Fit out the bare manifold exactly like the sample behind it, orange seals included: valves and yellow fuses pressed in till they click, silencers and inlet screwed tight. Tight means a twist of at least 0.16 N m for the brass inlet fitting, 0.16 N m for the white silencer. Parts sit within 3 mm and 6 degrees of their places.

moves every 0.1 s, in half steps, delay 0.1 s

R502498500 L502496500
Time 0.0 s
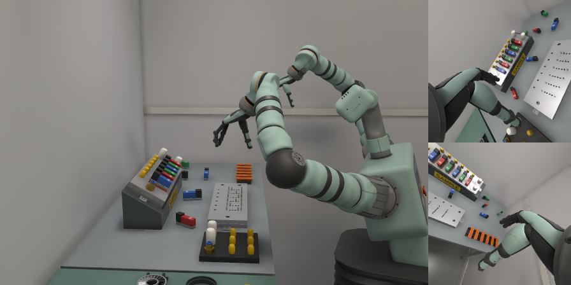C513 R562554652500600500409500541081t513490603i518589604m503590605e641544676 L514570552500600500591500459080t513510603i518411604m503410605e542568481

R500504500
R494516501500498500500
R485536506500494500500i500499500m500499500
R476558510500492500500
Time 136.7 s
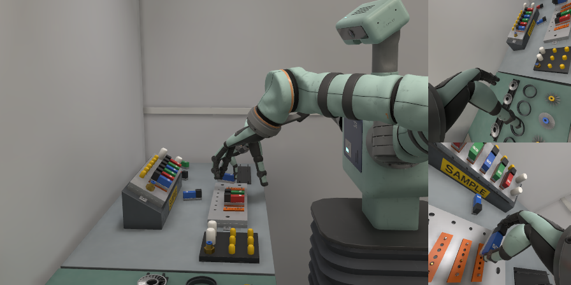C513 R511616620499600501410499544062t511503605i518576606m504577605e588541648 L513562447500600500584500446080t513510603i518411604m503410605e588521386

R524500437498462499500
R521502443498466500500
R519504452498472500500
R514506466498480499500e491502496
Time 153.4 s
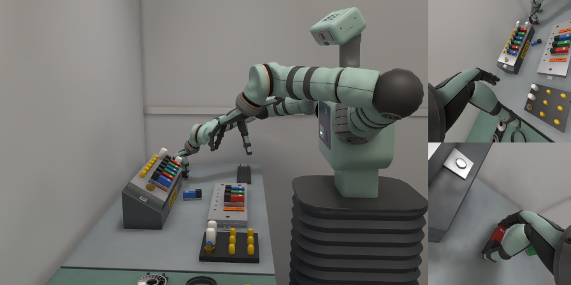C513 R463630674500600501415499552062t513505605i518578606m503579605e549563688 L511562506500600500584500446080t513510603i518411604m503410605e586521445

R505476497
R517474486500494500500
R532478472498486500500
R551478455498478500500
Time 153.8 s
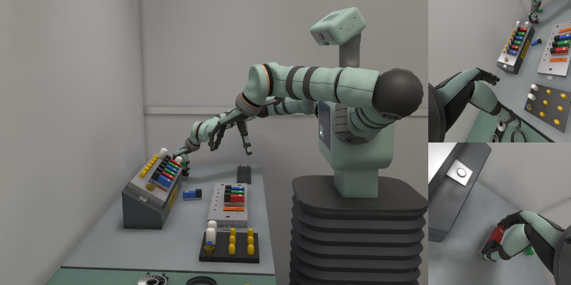C513 R464626673500600501414499551062t513504605i518578606m503579605e551561690 L510562506500600500584500446080t513510603i518411604m503410605e586521445

R563474444500472500500
R570474438500468498500
R574474433500466498500
R574472431500466498500
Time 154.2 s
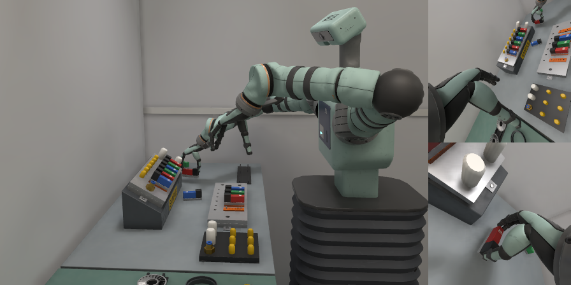C513 R477622661499600501405499533062t512504605i519578606m503579605e558557696 L511562506500600500584500446080t513510603i518411604m503410605e586521445

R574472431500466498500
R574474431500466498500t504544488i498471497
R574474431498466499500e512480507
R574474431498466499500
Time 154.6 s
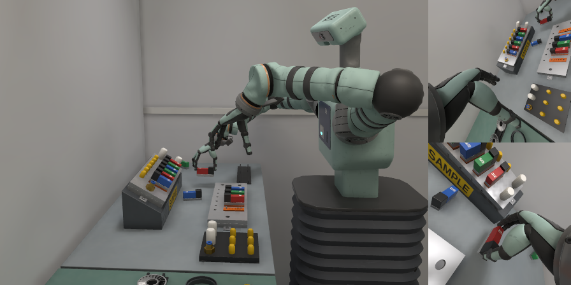C513 R492616646499600501400499508062t513504605i518578606m503579605e563553700 L510562506500600500584500446080t513510603i518411604m503410605e586521445

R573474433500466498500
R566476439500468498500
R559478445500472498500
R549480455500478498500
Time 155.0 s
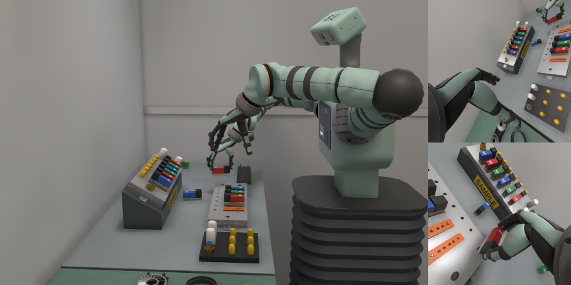C513 R509610630499600501402499480062t513504605i517578606m503579605e564550701 L511562506500600500584500446080t513510603i518411604m503410605e585521445

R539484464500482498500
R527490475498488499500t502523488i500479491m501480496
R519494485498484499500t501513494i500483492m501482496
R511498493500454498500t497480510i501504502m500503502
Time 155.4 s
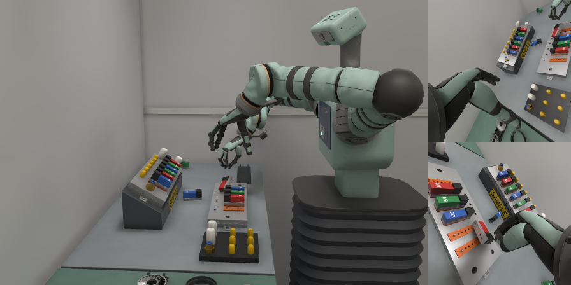C513 R516608624499600500405499470000t516546595i516551603m504558603e563550700 L510562506500600500584500446080t513510603i518411604m503410605e585521445

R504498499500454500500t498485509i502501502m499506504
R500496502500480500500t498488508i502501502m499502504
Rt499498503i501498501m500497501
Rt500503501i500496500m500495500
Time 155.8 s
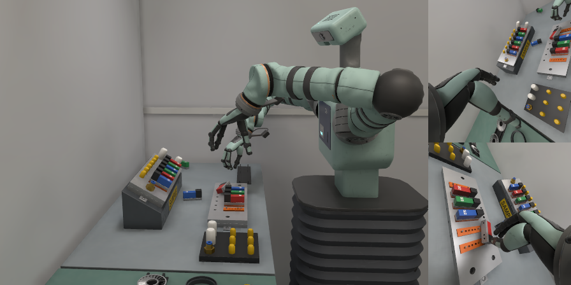C513 R517608623500600500415500447008t513532604i518552605m503554606e566548702 L511562506500600500584500446080t513510603i518411604m503410605e585521445

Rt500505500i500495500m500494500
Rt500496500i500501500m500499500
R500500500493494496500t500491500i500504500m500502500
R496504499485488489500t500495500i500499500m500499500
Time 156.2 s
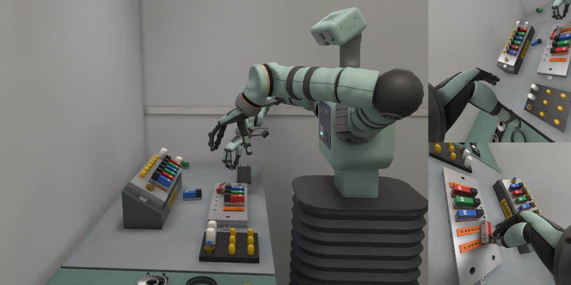C513 R517608623500600500415501448001t513535605i518548605m503549606e566548702 L510562506500600500584500446080t513510603i518411604m503410605e585521445

R489506498480484484500t500493500i500503500m500503500
R487508497477482481500t500498500i500501500m500501500
R487508497476480479500t500492500i500508500m500507500
R487508497476480477500t500499500i500501500m500501500
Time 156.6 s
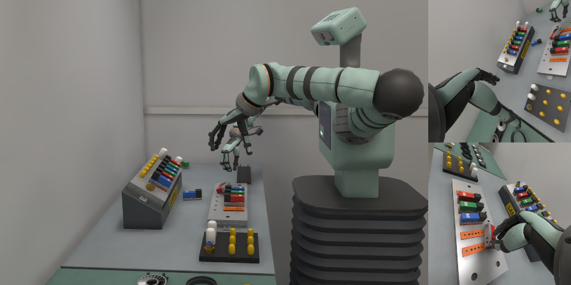C513 R515610622513598487422502438012t513527605i518551605m503552606e566547702 L511562506500600500584500446080t513510603i518411604m503410605e585521445

R486508495478480476500t500494500i500506500m500505500
R486510495478480476500t500499500i500501500m500501500
R488510495480480476500t500493500i500507500m500507500
R488508495482482476500t500499500i500501500m500501500
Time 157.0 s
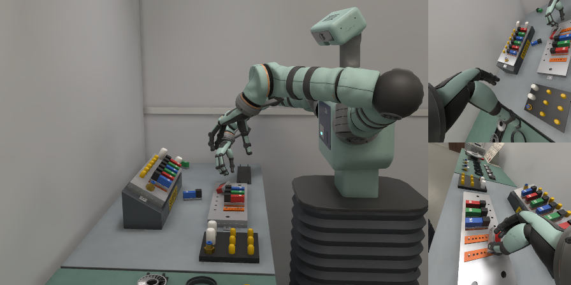C513 R512612620535590474434504425022t513522605i518557606m503556606e560554698 L510562506500600500584500446080t513510603i518411604m503410605e585521445

R488508493481482474500t500494500i500505500m500506500
R488510493481480474500t500499500i500501500m500501500
R488510493483480473500t500494500i500506500m500506500
R488510493485480473500t500499500i500501500m500500499e462552453
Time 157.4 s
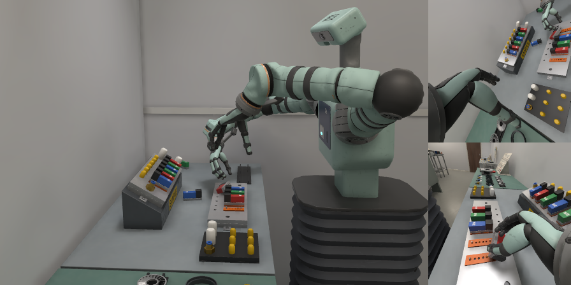C513 R510614619554578469445505416030t513518605i518561606m503561606e555561693 L511562506500600500584500446080t513510603i518411604m503410605e586521445

R488510493487480472500t500494500i500505500m500505500e465560447
R490510492488482474500t500499500i500501500m500501500e466554442
R492508494491486478500t500494500i500506500m500506500e474550444
R495506495496488482500t500490500i500510500m500510500e484548450
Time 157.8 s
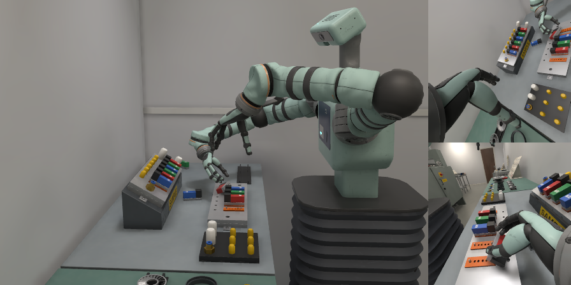C513 R507617617575559471461505408038t512514605i518565606m503565605e546575679 L510562506500600500584500446080t513510603i518411604m503410605e586521445

Rt500485500i500515500m500515500
R502500500500498498500t500482499i500514500m500517500
R502496501500500500500i500512499
hold
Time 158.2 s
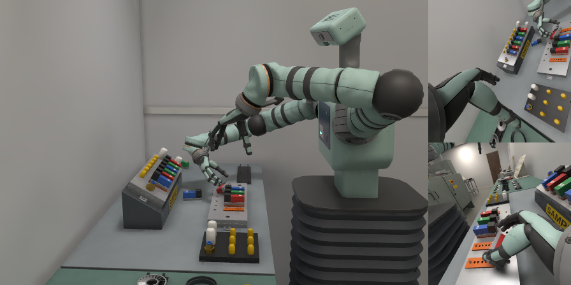C513 R506617616580554473465506407072t512497605i518581606m503582606e545579676 L510562506500600500584500446080t513510603i518411604m503410605e586521445

R502498501
Ri500501500
hold
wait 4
R502506501
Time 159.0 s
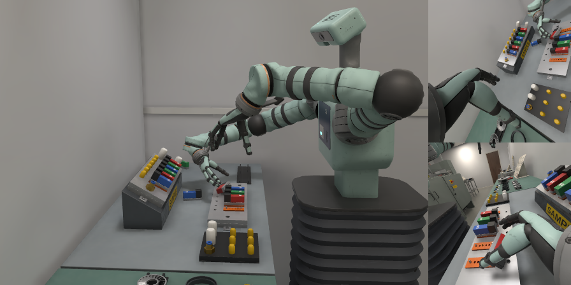C513 R506617617580554473464506407081t512493604i518586605m503585605e545579676 L511562506500600500584500446080t513510603i518411604m503410605e586521445

R502518501e501520485
R502524501e504530481
R502524501t500504500i500497500m500498500e504528481
R502520500t500506500i500494500m500496500e502522483
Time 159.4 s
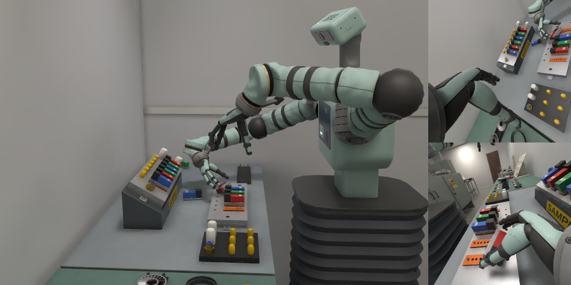C513 R506622617580554473464506407080t512493604i518586605m503585605e546584673 L510562506500600500584500446080t513510603i518411604m503410605e586521445

R502516501t500506500m500495500e501516485
R502508501t500505500i500495500m500495500e500510492
Rt500506500i500495500m500495500
Rt500506500i500495500m500495500
